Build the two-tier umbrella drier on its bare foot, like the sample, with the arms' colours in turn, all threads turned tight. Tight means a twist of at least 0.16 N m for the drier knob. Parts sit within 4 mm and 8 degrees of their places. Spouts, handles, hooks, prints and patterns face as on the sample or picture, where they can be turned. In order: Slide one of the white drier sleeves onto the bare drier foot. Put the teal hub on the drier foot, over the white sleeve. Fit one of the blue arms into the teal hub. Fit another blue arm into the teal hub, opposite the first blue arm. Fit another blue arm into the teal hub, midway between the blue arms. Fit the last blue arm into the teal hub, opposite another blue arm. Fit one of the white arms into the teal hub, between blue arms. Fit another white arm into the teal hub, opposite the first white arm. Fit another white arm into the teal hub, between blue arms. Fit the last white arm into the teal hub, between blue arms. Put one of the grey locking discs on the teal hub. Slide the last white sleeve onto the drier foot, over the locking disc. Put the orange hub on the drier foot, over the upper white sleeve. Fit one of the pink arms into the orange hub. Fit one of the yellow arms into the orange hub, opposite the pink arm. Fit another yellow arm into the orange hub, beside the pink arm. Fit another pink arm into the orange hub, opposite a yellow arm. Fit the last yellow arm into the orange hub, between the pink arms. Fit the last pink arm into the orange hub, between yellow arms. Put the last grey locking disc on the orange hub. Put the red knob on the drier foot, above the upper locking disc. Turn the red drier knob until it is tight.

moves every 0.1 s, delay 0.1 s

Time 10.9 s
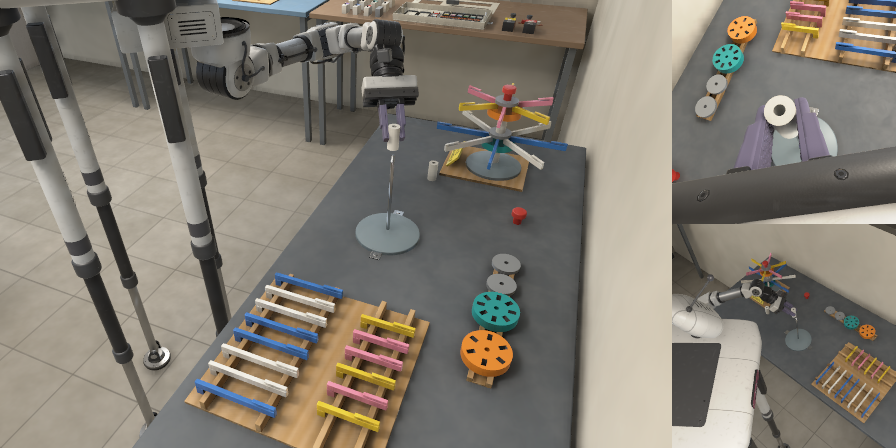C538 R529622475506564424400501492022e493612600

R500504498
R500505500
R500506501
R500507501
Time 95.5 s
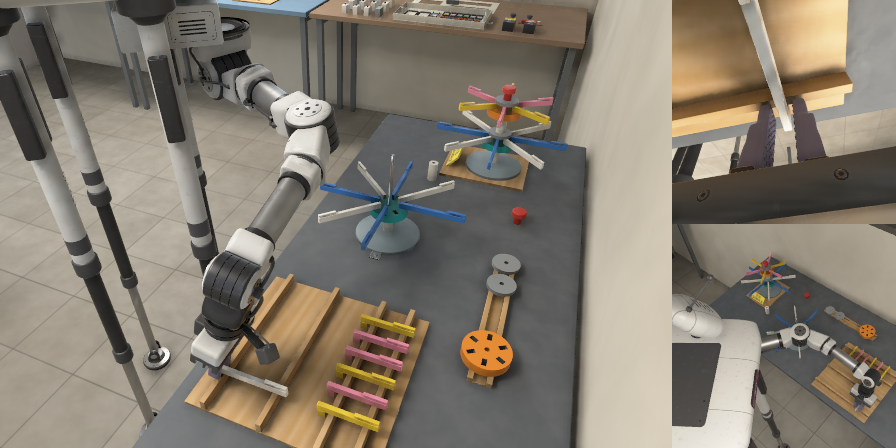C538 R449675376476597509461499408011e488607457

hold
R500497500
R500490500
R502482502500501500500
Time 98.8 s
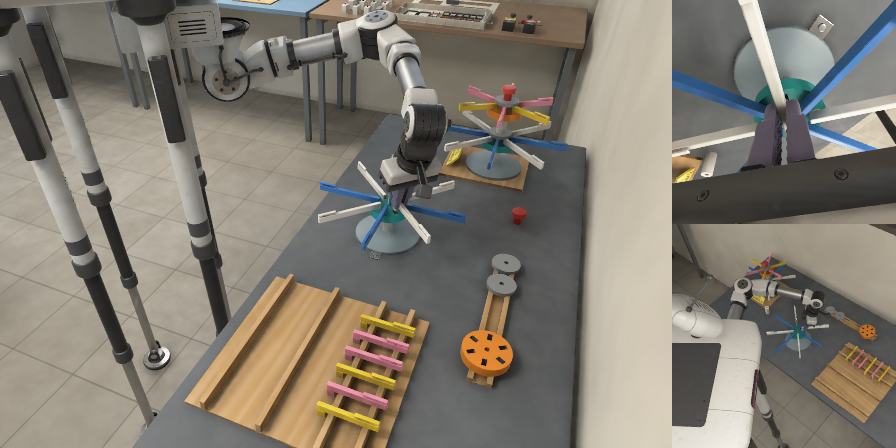C538 R533655465490596527407500464007e524589538

R500506500
R500507500
R500508500
R499508500
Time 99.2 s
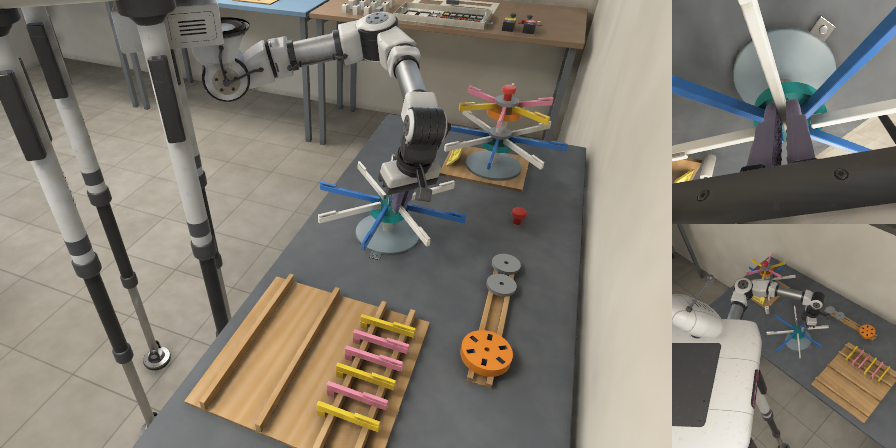C538 R533657465490596527407500464007e524590538

hold
hold
hold
R500505501501500500500
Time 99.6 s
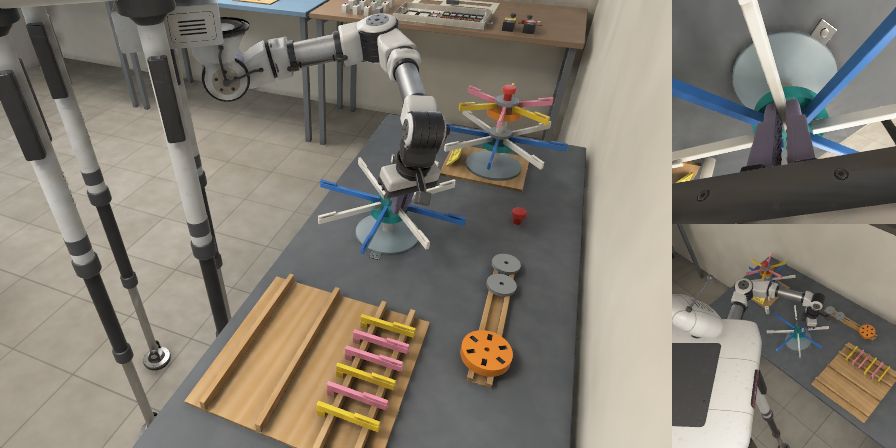C538 R533659465490596527407501464007e524591538

R500508500502500501500
R500510500503500501500
R500510500502500501500
R500509501501500501500
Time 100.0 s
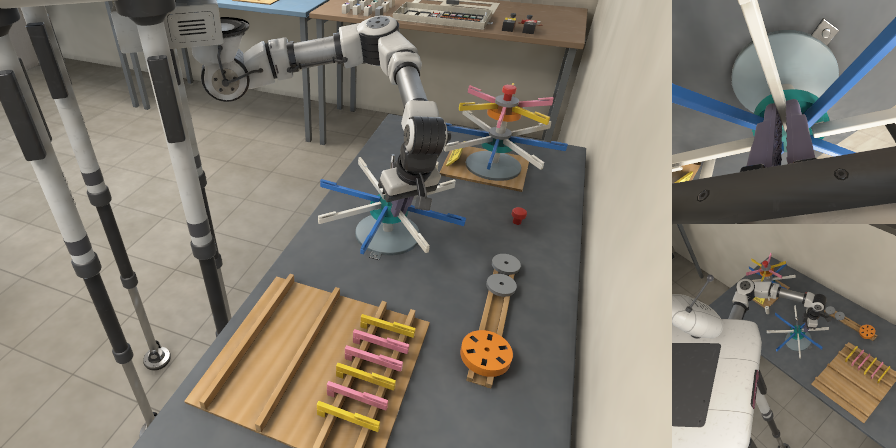C538 R533661465489595530407501464007e525592536

R500508501
hold
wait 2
R500502500
R500500500499500500500
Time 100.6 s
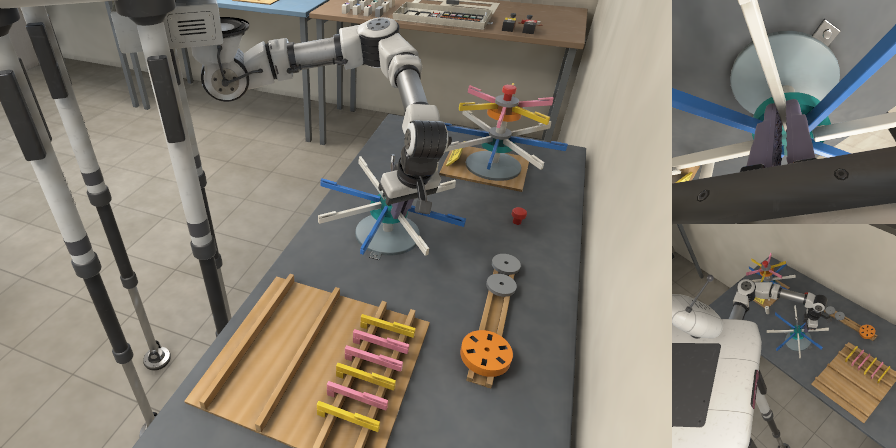C538 R533662465489595531407501464007e525593535

R500498501496500498500
R499497501493500497500
R499497501494500498500
hold
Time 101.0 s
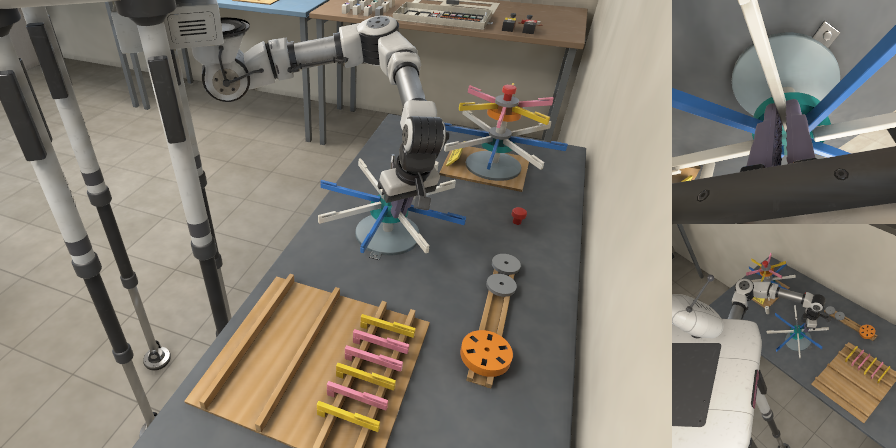C538 R533661465491596526407501464007e525592539

hold
hold
hold
R500500500500499500500
R501500500500498500513
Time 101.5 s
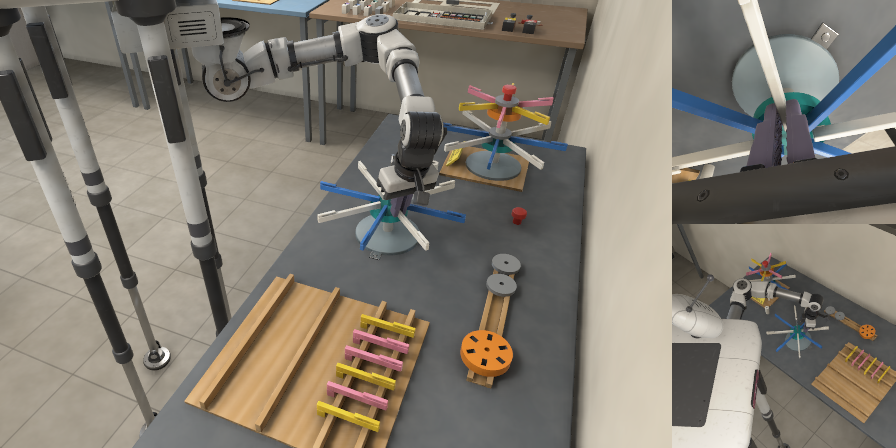C538 R533661465491597523407500464007e524592540

hold
hold
hold
hold
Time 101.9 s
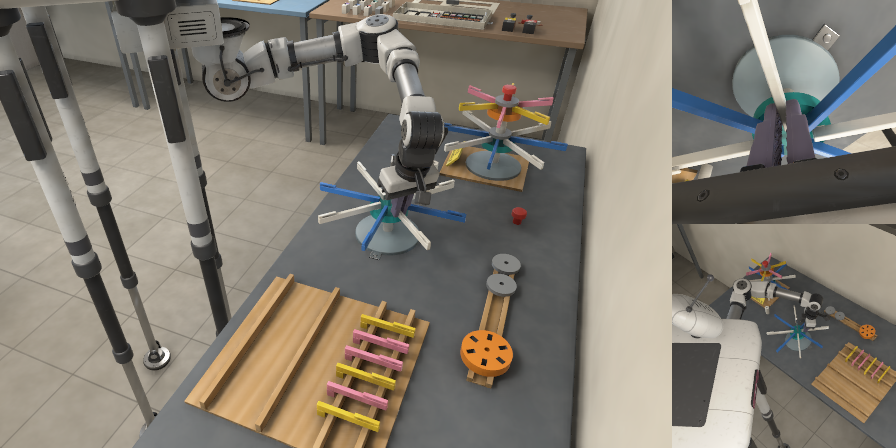C538 R533661465491597523407500462011e524592540

hold
R500498500
R500492500
R501484500500501500500
R508478496495503498500
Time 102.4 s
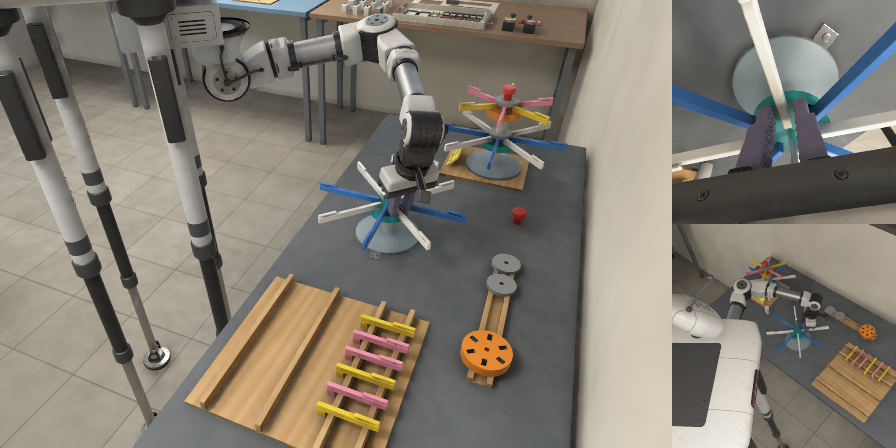C538 R533660465491597523407500462020e524591540

R518477490489506496500
R533482481482508494500
R545489473479510493540
R549498466477511493540
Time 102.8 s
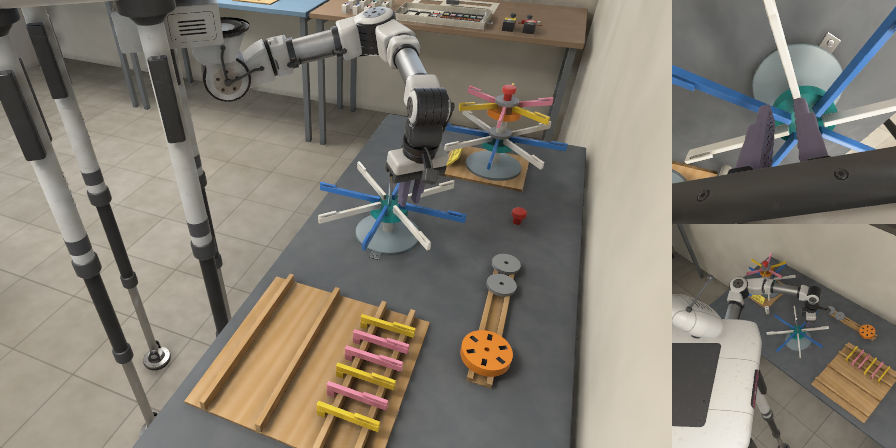C538 R540651462497599511405500469020e523589544

R549506462476511494540
R546514461477510495540
R544520461479509496540
R542525463481509497530
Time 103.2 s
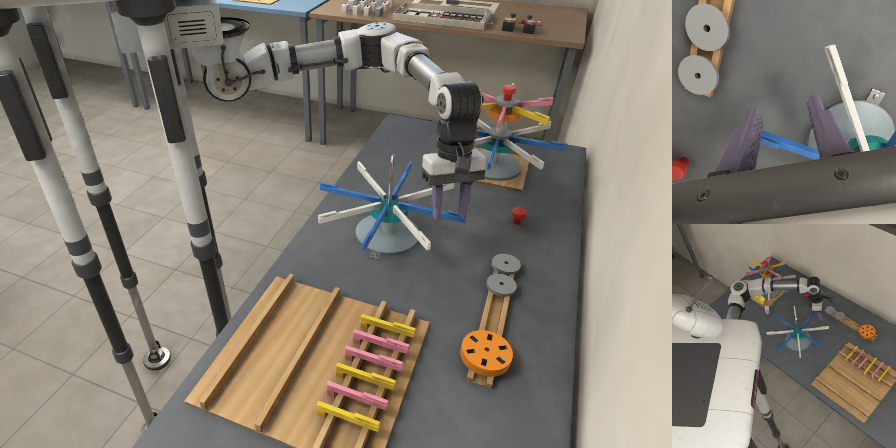C538 R559652447504598479401500483050e525599544

R541528465481509498500
R538526469478510498500
R533523474475511499500
R524517480473511500500
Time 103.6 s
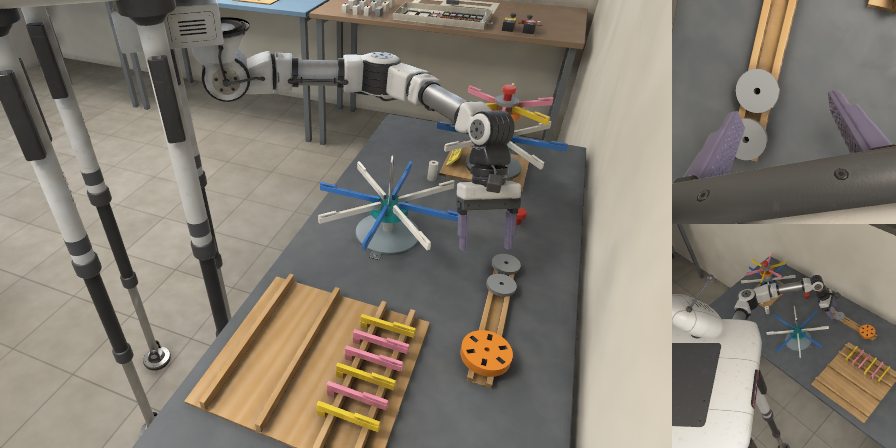C538 R575661433502589454400500496080e526614537

R516513486474511500500
R508508491479508500500
R504504495486506501500
R501501497493503501500
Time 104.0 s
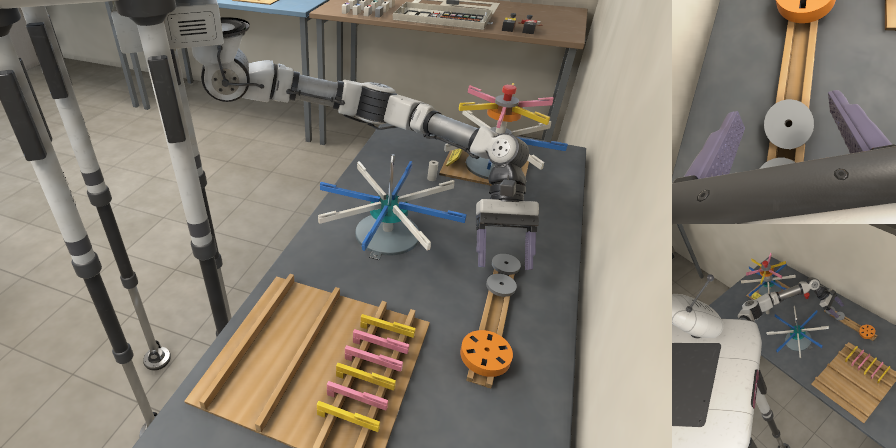C538 R583667428493568427401501511080e523630535

hold
hold
hold
R500506500
R500512500
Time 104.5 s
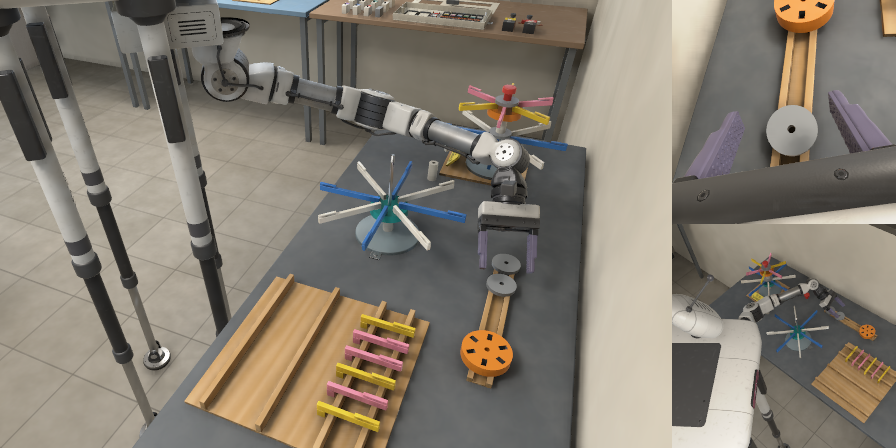C538 R583667427490564424401501513080e523632533

R500519500
R500521500
R500520500
R500516500
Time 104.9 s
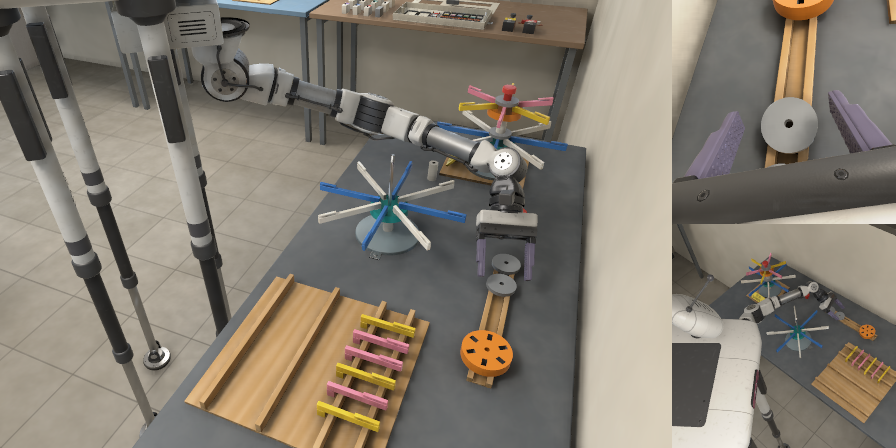C538 R583673427490564424401501513080e522635533

R500510500
hold
hold
R500499500500500500460
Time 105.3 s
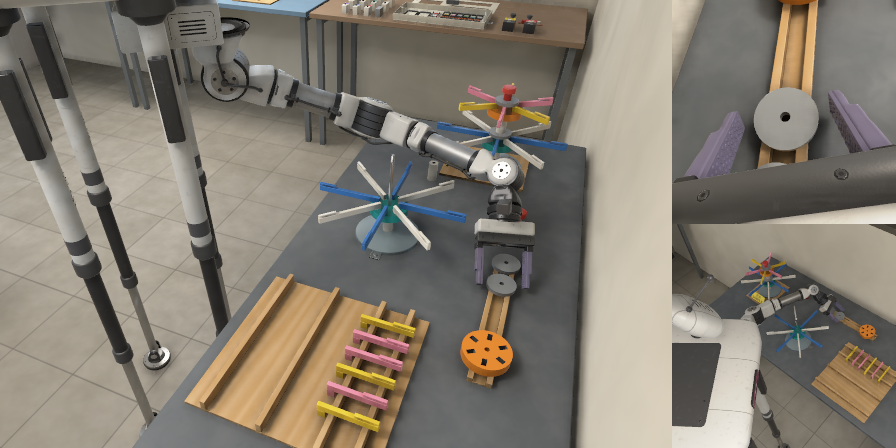C538 R583678427490564424401501513080e521637532

R500499500500500500460
R500500500500500500460
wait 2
R500500500500500500460
R500500500500500500460
